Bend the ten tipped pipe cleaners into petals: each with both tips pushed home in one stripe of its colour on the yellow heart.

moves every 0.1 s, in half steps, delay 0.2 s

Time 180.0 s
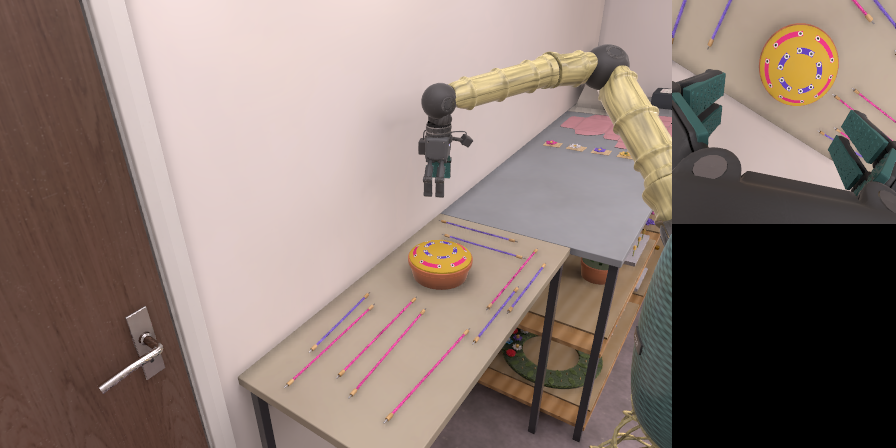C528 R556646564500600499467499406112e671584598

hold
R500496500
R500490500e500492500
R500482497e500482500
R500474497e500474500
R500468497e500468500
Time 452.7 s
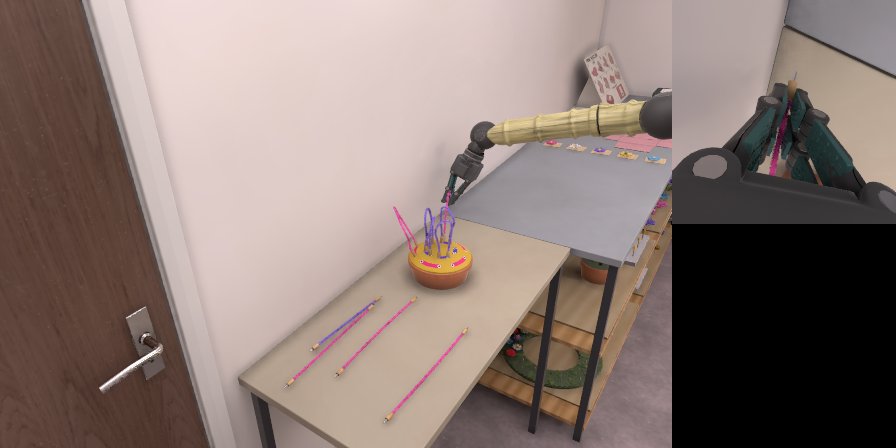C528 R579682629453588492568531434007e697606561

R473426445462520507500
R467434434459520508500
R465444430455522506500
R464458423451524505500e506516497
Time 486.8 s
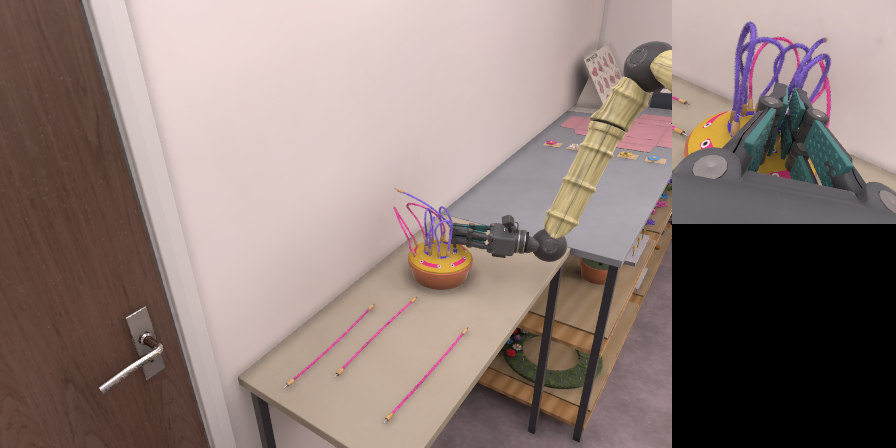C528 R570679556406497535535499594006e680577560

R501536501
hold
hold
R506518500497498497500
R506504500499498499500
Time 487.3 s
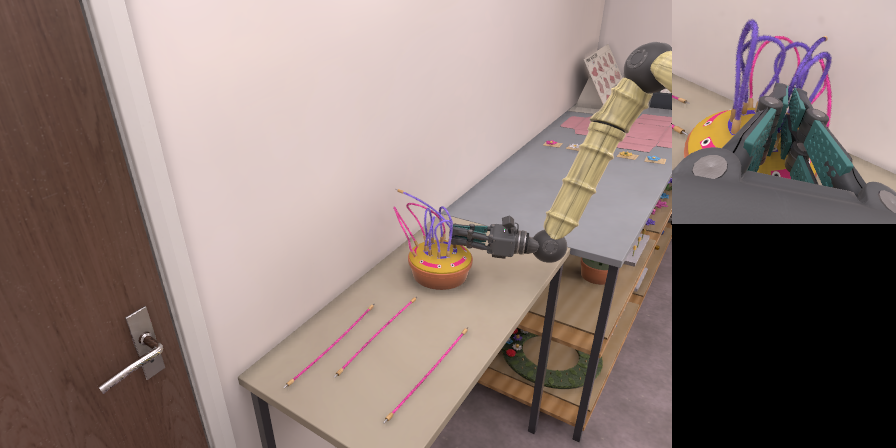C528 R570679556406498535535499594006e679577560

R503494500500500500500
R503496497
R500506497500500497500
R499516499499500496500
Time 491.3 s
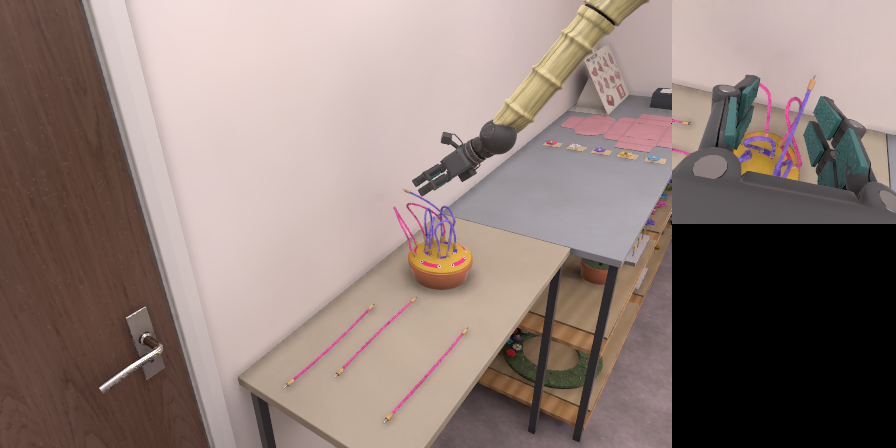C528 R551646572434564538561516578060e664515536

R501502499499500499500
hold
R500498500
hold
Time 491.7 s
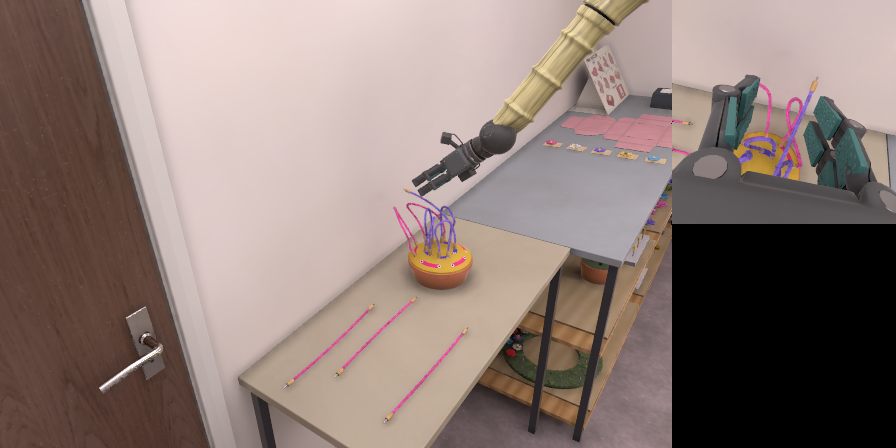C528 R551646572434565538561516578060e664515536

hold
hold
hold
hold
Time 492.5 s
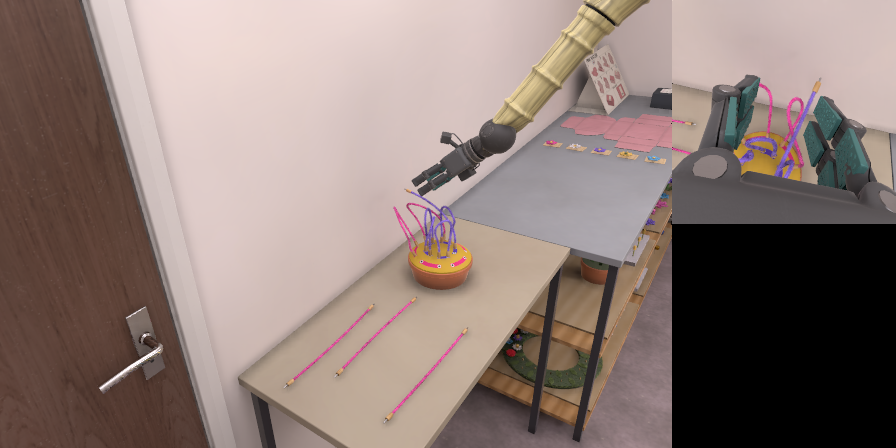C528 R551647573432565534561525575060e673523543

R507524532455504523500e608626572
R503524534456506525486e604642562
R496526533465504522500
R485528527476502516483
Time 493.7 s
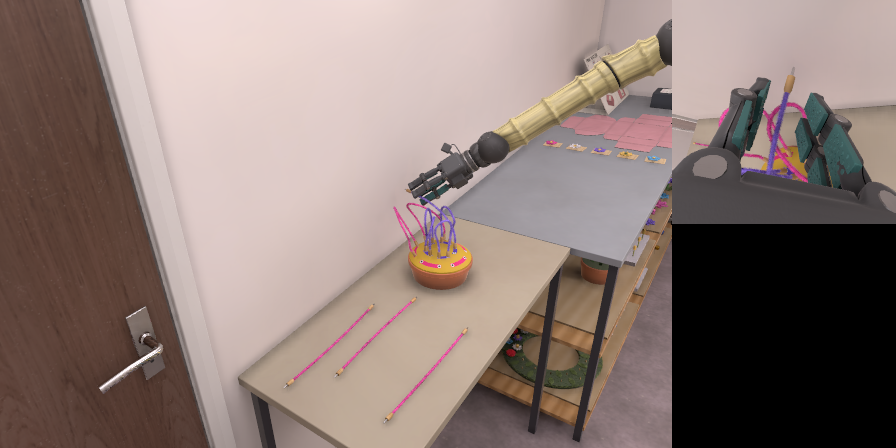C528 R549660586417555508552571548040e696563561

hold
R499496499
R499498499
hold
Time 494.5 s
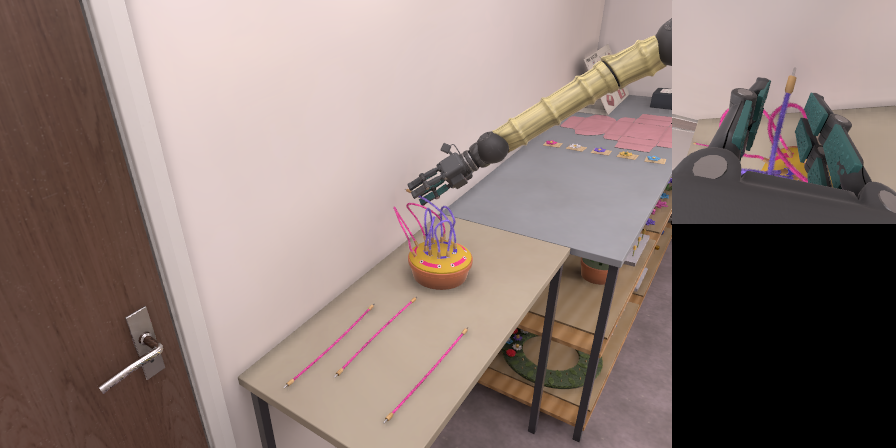C528 R548659586417555508552571548040e696563561

R479514499499502499500
R484508499
R493502499
R499500499
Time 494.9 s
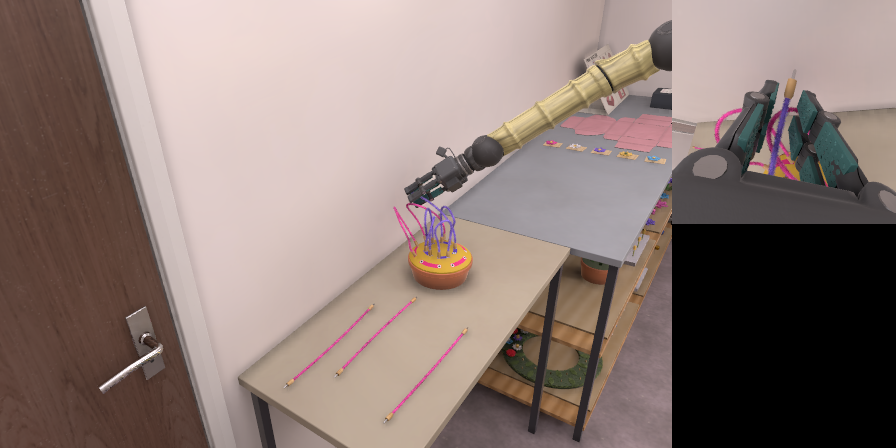C528 R544662586417555509553571547024e691565561

hold
R499498499499500501476
hold
hold
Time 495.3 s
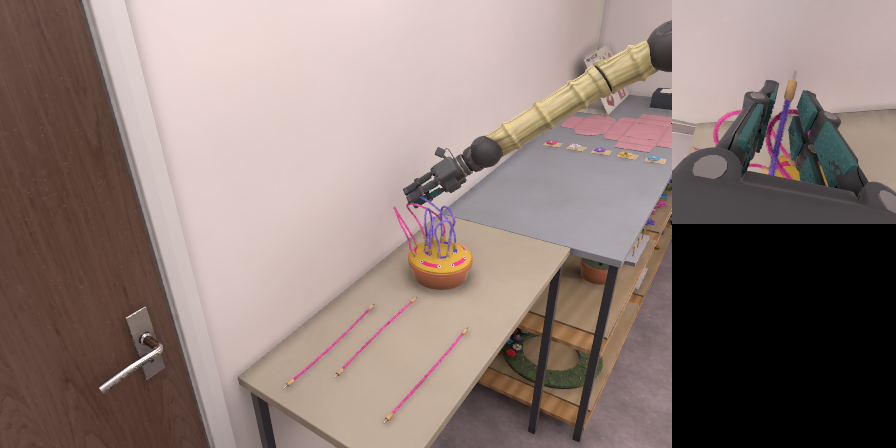C528 R544662586417555509552572546023e691566561

hold
hold
hold
hold
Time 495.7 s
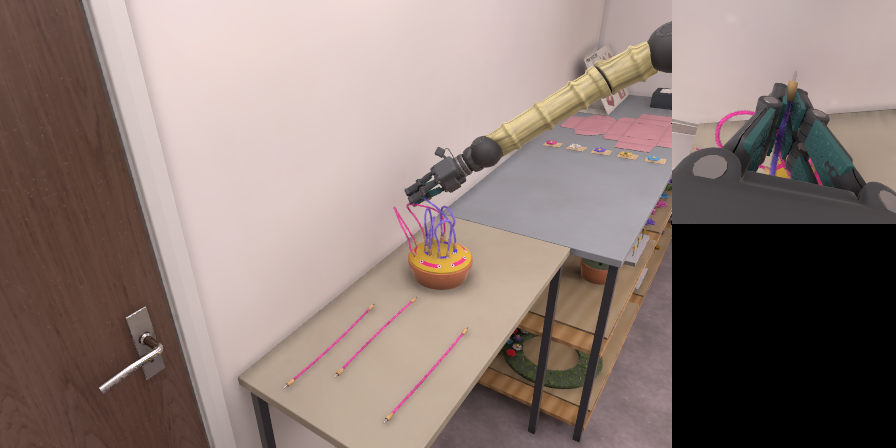C528 R544662586417555509552572546006e692566561

hold
hold
hold
R501502501
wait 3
R508484489508496500500
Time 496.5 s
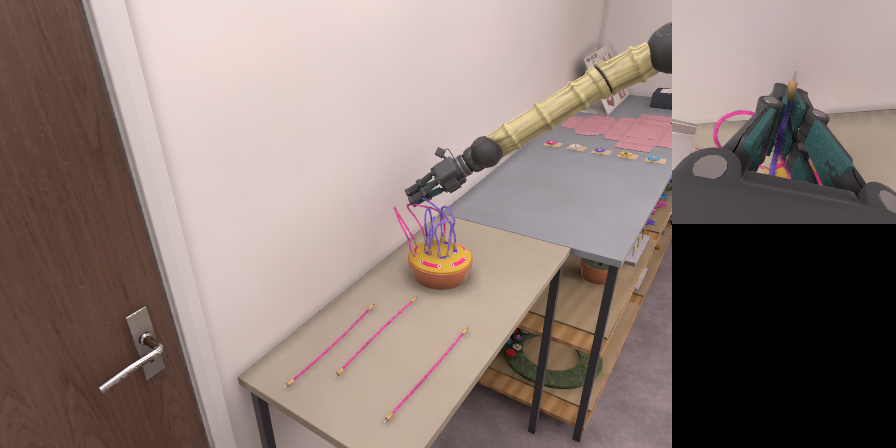C528 R544662587417555509552572546006e692567561

R517468477516492498500
R524462476528484497500
R524466479541476495500
R521476484548472494500
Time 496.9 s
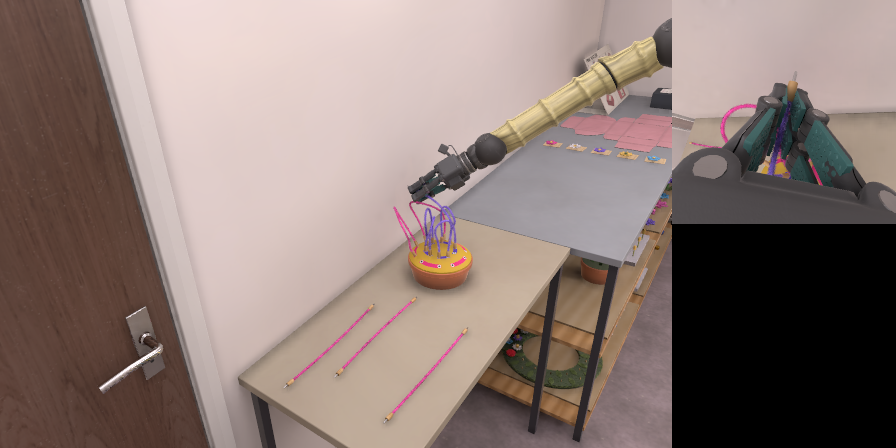C528 R548656582417555510548562562006e695561561

R520486494555468492500
R520496497555466492500
R520500494554468494500
R523506494555468492500
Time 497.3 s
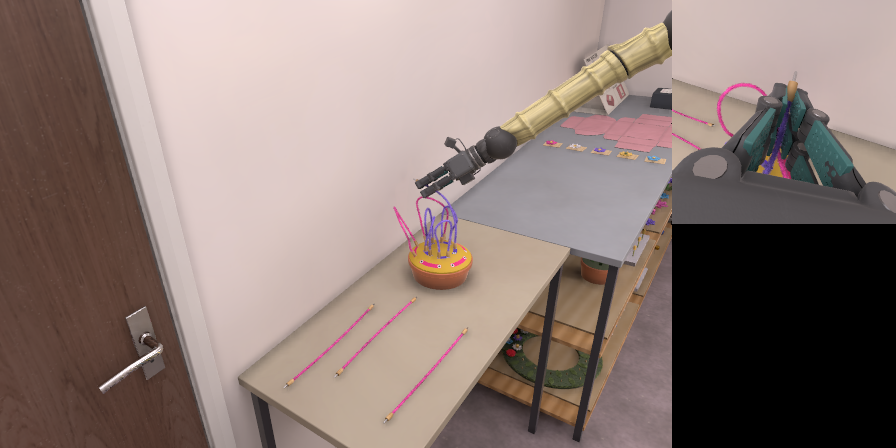C528 R553654581417555512532527591006e698555560

R523510491556468491500
R524514490556466491500
R524514487558466489500
R522510488559466491500
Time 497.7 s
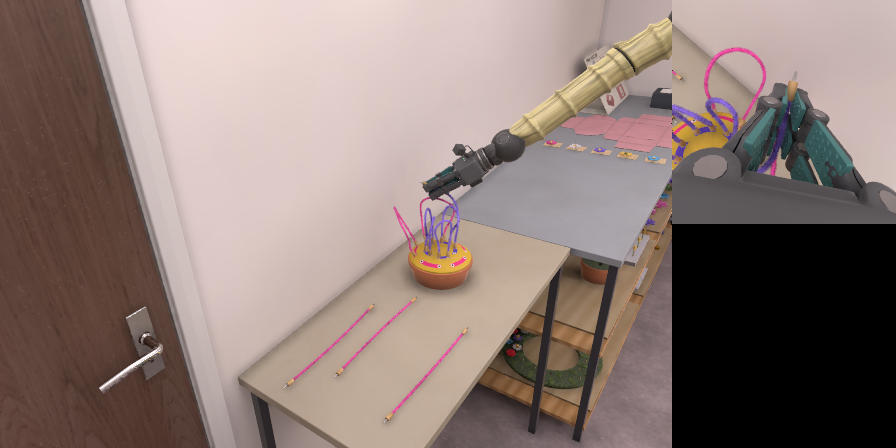C528 R558656579418555515510489599006e700552559

R521510487558466489500
R521508484556468488500
R521506484556468488500
R520506483556466488500e457446478
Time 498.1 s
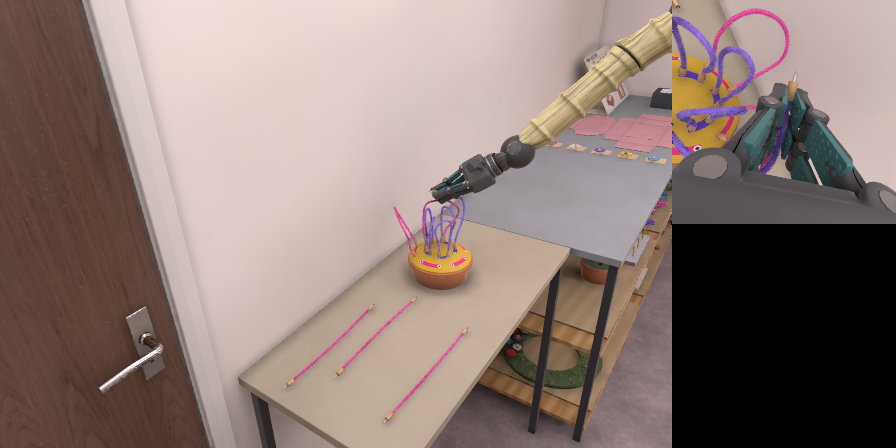C528 R563658577418554518483447583006e697545557

R517504483556466488500e446442472
R514502480555468487500e439442468
R514504477554470488500e432444464
R514506474555470487500e419444457
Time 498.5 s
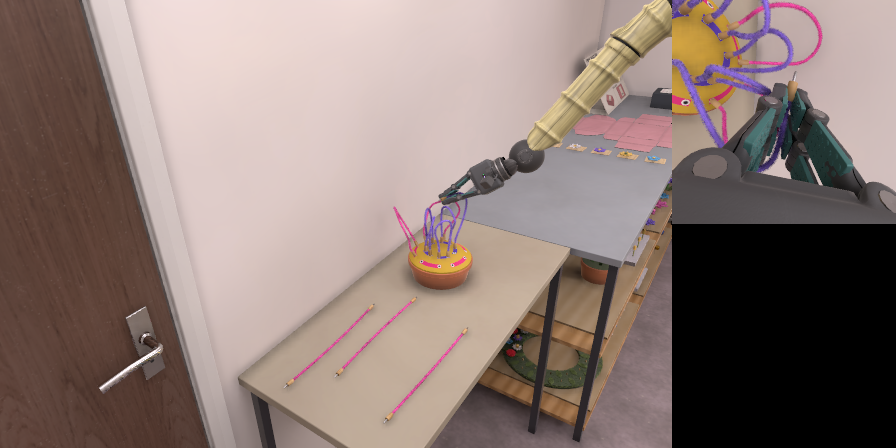C528 R567659573418554520459421546006e687533552

R514506474556468485500e410446449
R512506470556468485500
R511506469556468485500
R512504467558468484500
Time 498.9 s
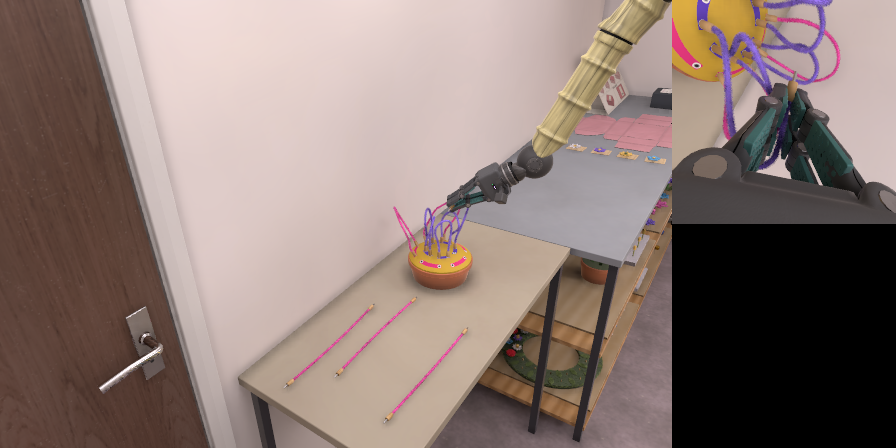C528 R570661567418553523445417498006e669522541

R514506466558468484500
R512506465558468484500
R514504463558468484500e392486419
R515502462558468484500e393492415
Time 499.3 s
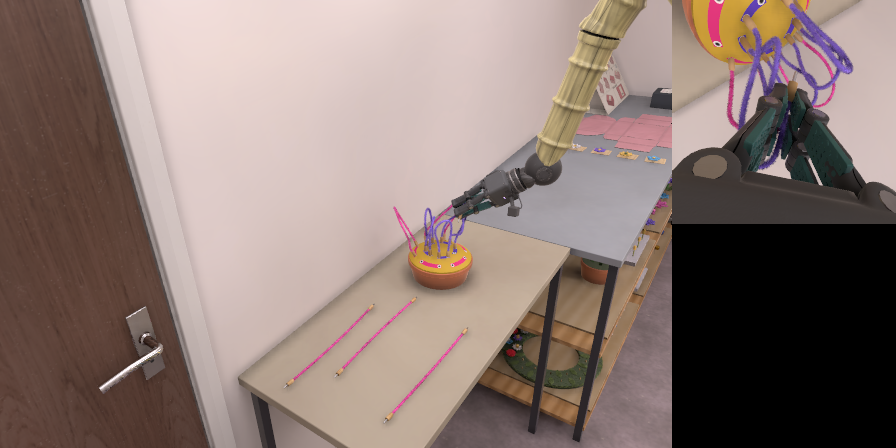C528 R572662560419553525442436450006e646515527

R515500459556468485500e399502415
R511504460554470485500
R502510466549472487500
R487524476542476488500
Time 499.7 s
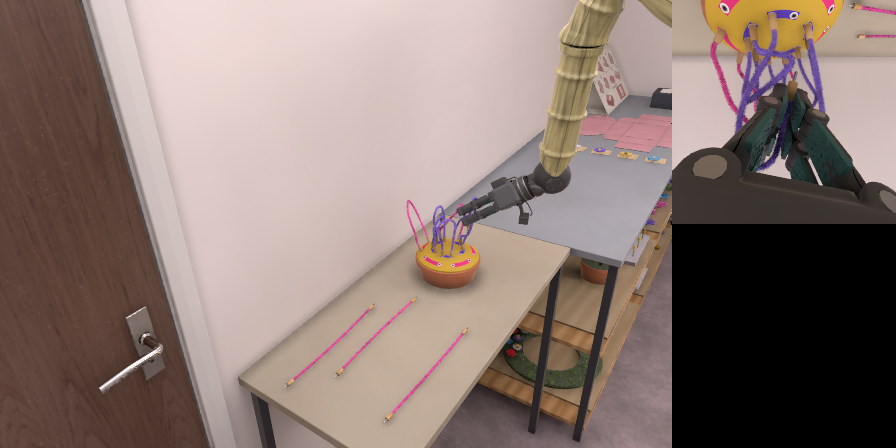C528 R575664552420553528454477414006e624515508

R472536486535480490500
R462542496523486494500
R460546503511492497500
R468540507
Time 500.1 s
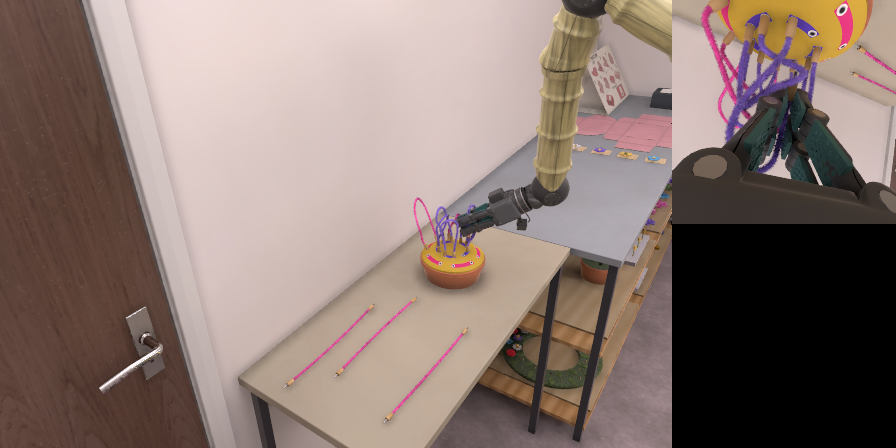C528 R570670550420553530465499406006e609525498

R477526506
R489512503
hold
hold
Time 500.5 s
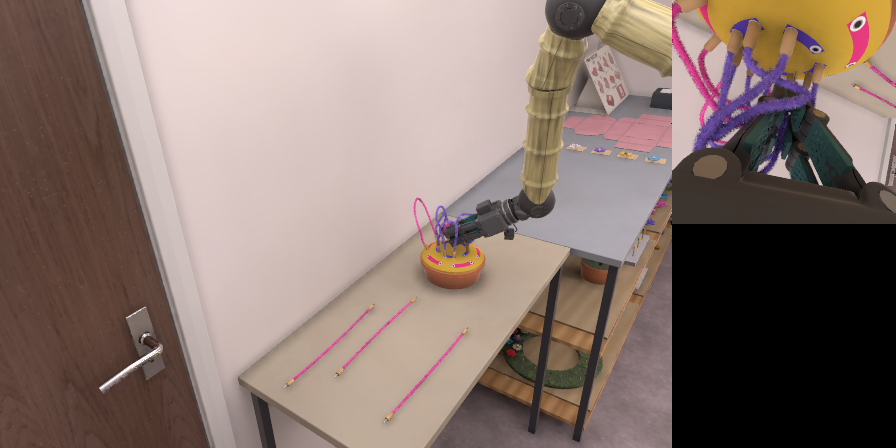C528 R565676552420552529466501406006e606531499

R500500500500500500500
hold
hold
R500498497
R503496497
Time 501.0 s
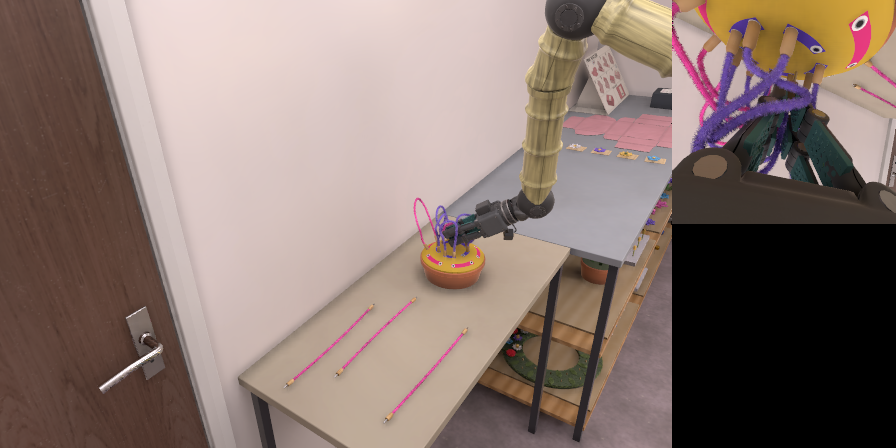C528 R565676552420552530466501406006e606531499

R506492497
R508490497
R507490499
R506490497
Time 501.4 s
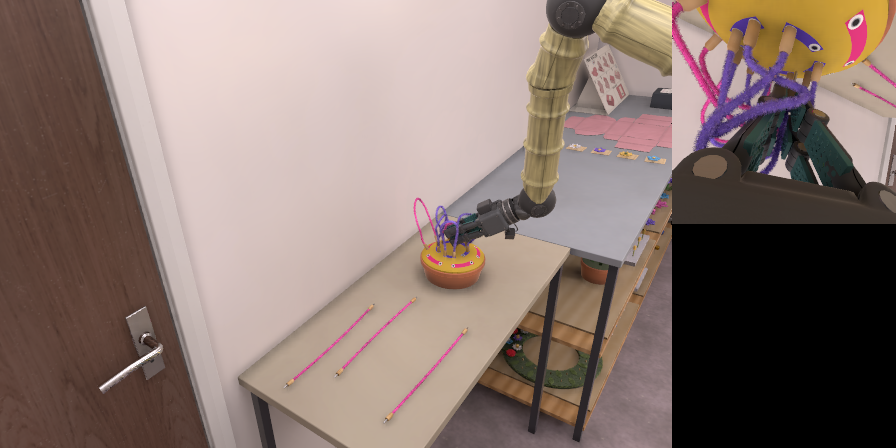C528 R566675551420552530466501406006e606530498

R506490497
R507492496
R508492497
R507490499
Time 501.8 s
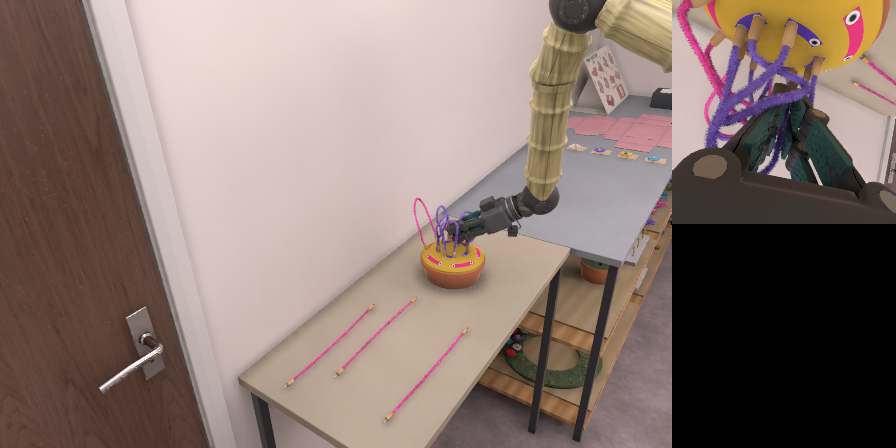C528 R567673551420552530466501406006e607528498

R506490497
R506490497
R506490497e500492492
R507490496
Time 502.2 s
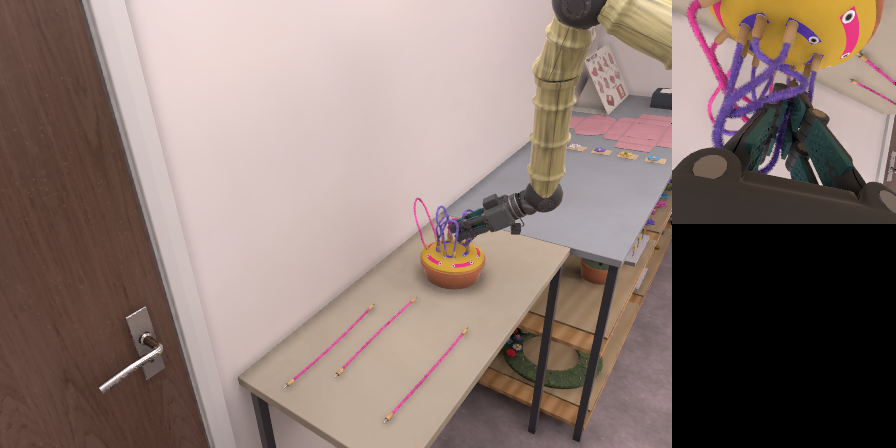C528 R569671550420553530466501406006e608526498

R507490496
R499500499500500500500
hold
hold
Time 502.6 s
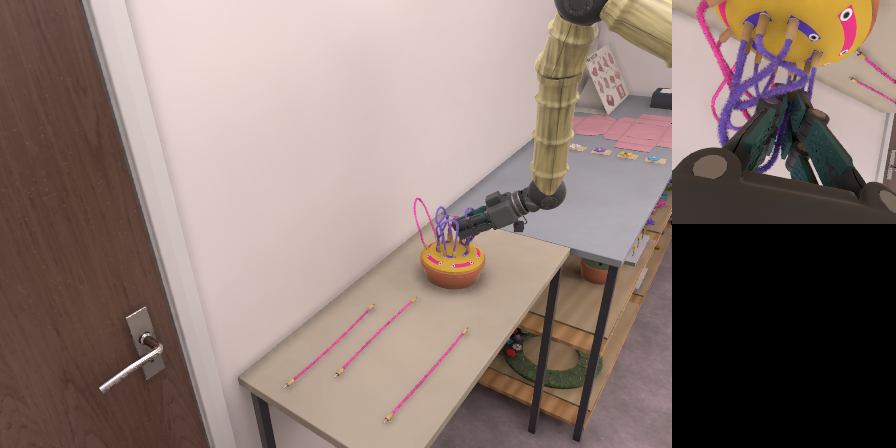C528 R570670550420553530465500406006e608525497

hold
hold
hold
R501498501500514500500
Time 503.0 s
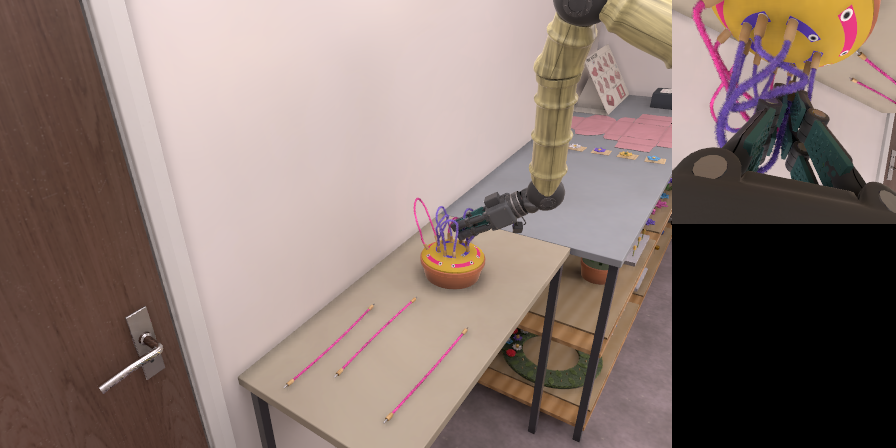C528 R570671550420553530465500406006e608525497

R503496506500528500500
R504496504499538499500
R507498504497542497500
R509498506499546496500e477490447
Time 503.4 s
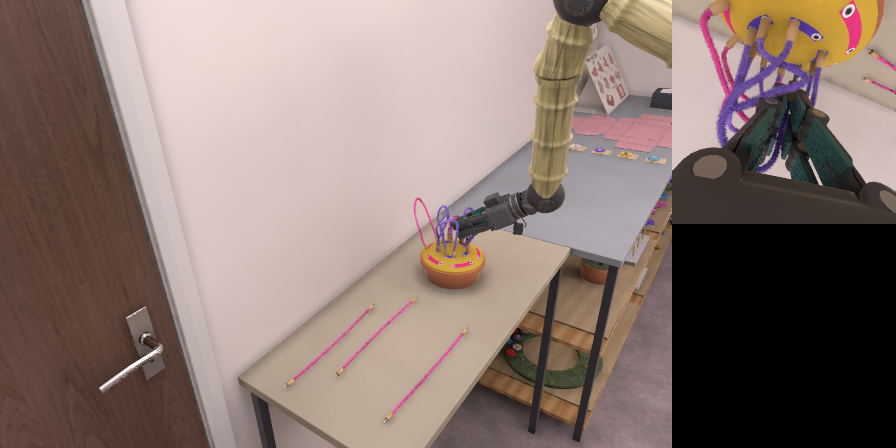C528 R570670551427553543449500414006e606524492

R507498507499548496500e490486465
R507498504497550497500e503482483
R509498503497550497500e497486477
R510498501497546497500e494490475
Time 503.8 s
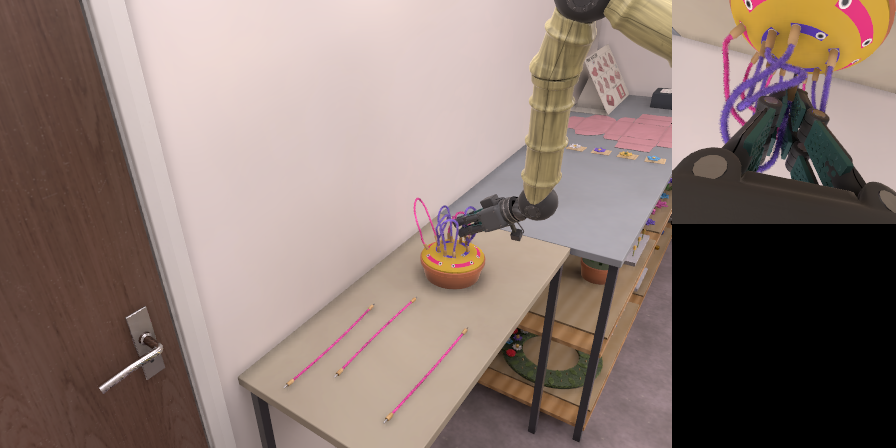C528 R572670552447555564423499437006e604521485

R507498501497540497500e501492490
R504498501499530499500e503494497
R504498501499520499500e500498497
R503500500499512499500
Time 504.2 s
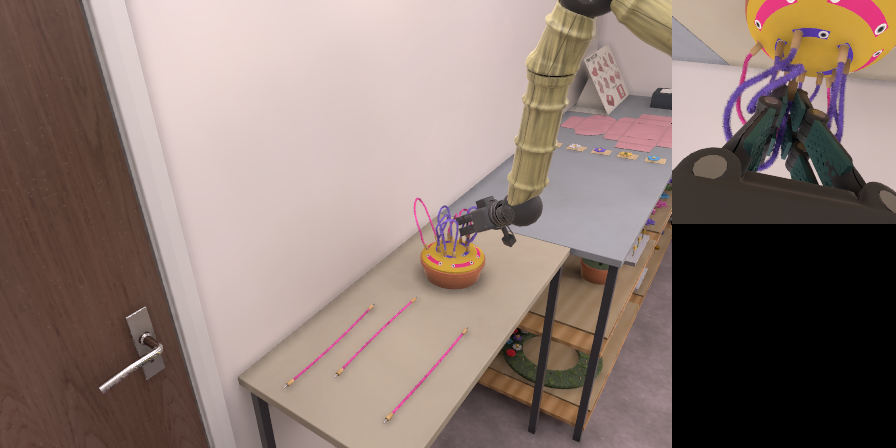C528 R573669553469557576407499462006e604519483

hold
hold
hold
hold
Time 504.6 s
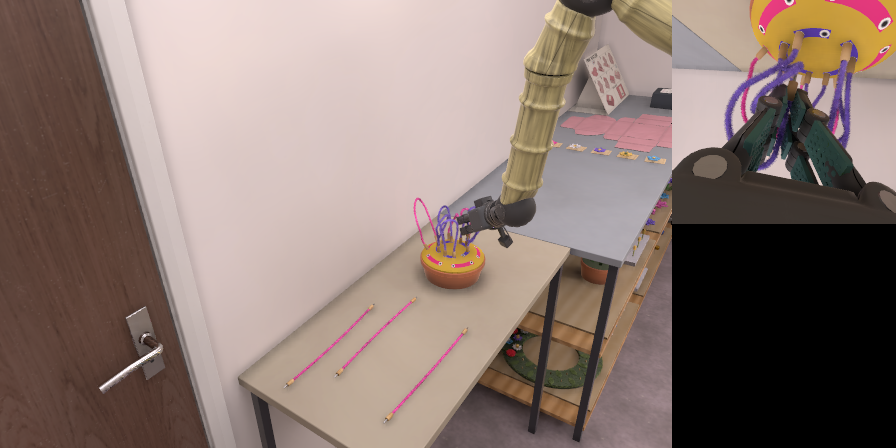C528 R574669553473558577405500467006e603519482

hold
R500500500
R501500501
hold
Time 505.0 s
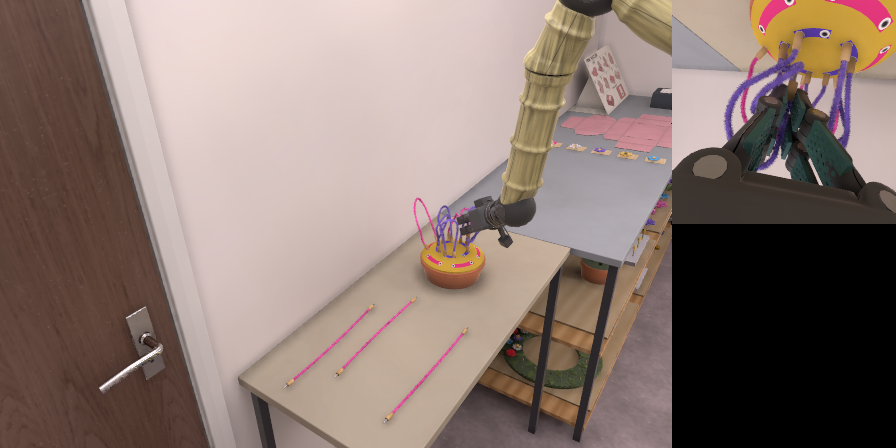C528 R574669553473558577406500467006e603519482

hold
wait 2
R501498496
R504496493
R504494490
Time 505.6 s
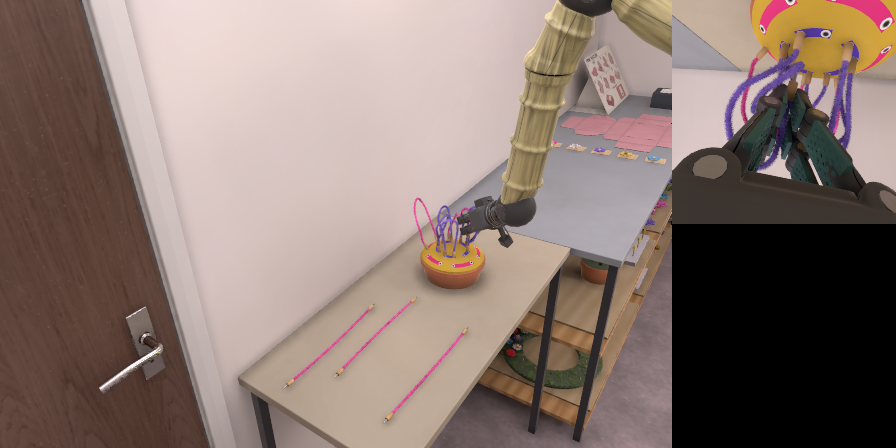C528 R574669553473558577406500467006e603519482

R504494490
R504494490
R504494490e509490506
R504494490e511492511
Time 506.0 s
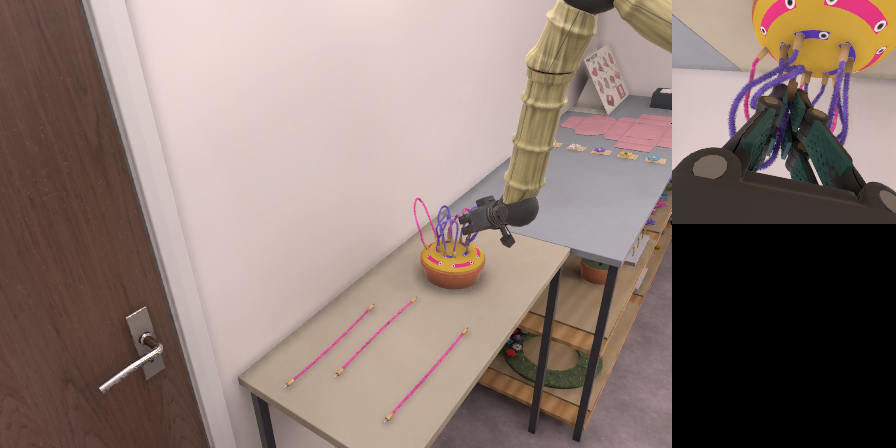C528 R575668551473558577406500467006e604518480

R503494491e510492510
R503494491e509492508
R504492490e509490506
R504494490e509492506
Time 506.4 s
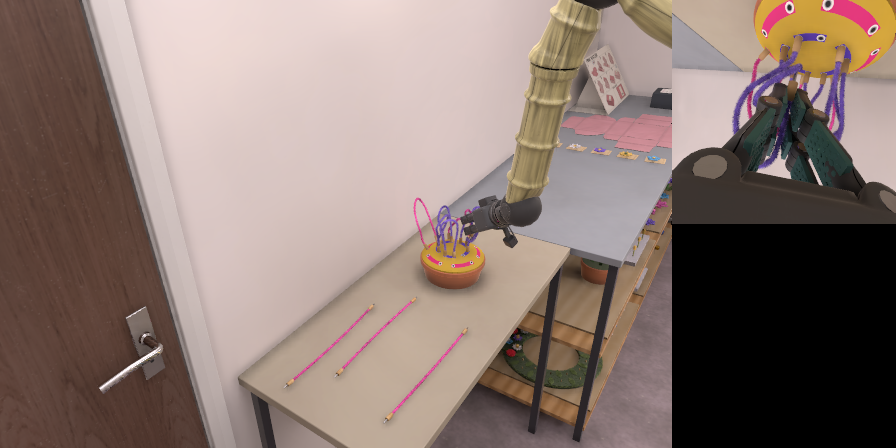C528 R575667549473558577406500467006e606516483

R504494490e507494507
R504492487e506492503
R500500500e499502499
hold
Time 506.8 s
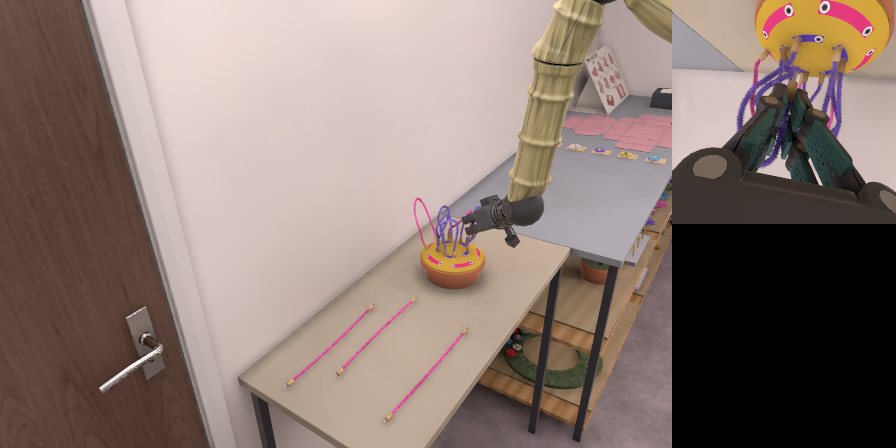C528 R576666547473558577405500467006e608514484

R499498499
hold
hold
hold
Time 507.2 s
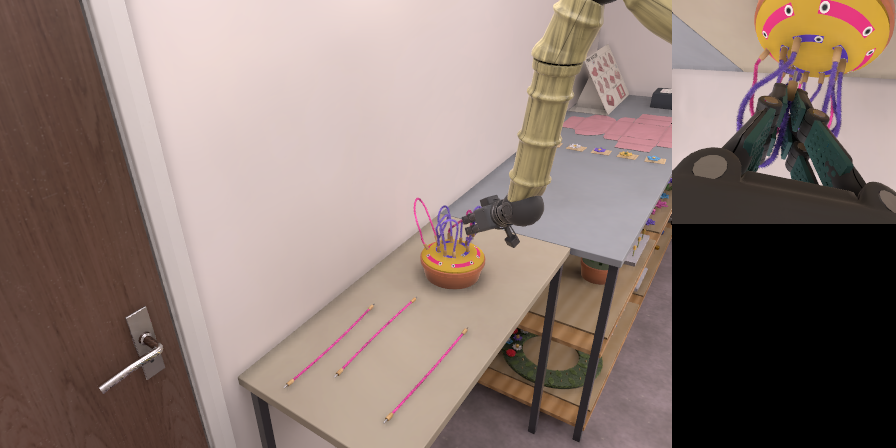C528 R576667548473558577405500467006e607515484

R490512499506484503500
R480528500510466504500
R479538502509464506500
R480538503507470504500
R486528503504480504500
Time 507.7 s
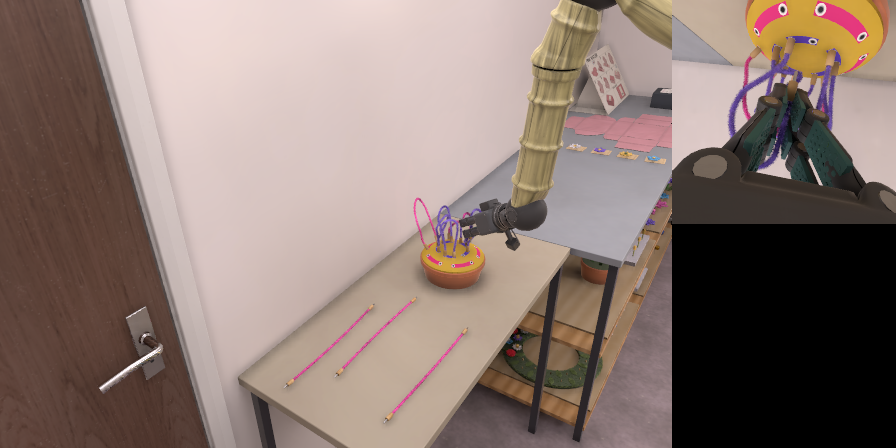C528 R573670548461554574412500453006e607522491

R492518500503488503500
R497510500
hold
hold
